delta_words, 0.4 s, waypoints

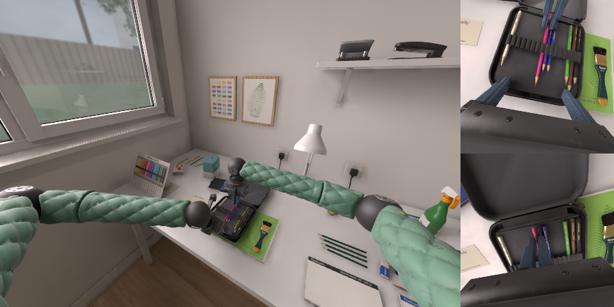R 30 581 631, -1 100 -2, 85 0 -52, 7. L -47 588 498, 29 83 48, 86 0 -52, 104. Base. Camera 639, 0 43 90, 100 0 0

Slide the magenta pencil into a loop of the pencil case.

R left 5 up 1 near 7 tipaway 0 close 7 L down 10 away 2 tipnear 1 B500500500
